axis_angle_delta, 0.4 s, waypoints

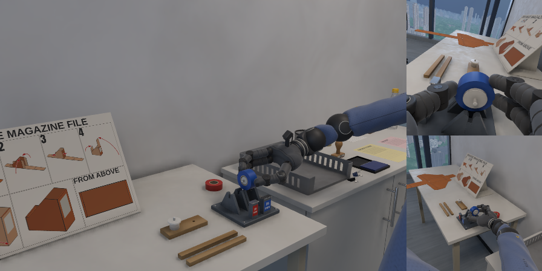R 634 -78 95, 8 97 -22, 99 -4 16, 45, tips 0 -34 176, 15 30 177, -15 36 178. Camera -73 678 513, 74 -61 -28, -64 -77 -1

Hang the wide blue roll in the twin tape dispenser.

position: 0.0 0.2 -0.7; rotation: -0.57 0.82 -0.03 0.1; gripper: 3.0; thumb: 0.0 1.4 -0.4; index: 0.0 -0.8 -0.2; middle: 0.0 -1.4 -0.3
